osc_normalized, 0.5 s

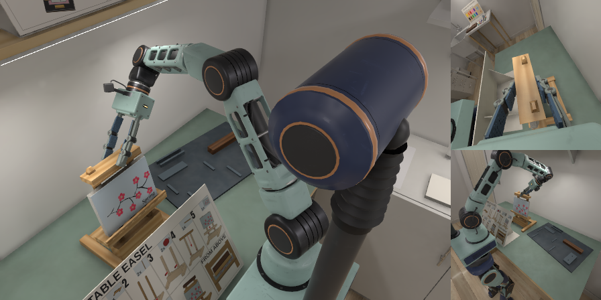R 543 62 323, -16 72 -67, 98 1 -22, 49. Base. Camera -108 512 1003, 41 -63 -66, -82 -57 4

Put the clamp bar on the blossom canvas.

[-0.012, 0.002, -0.072, 0.000, 0.000, 0.000, 0.42, 0.000, 0.000, 0.000]
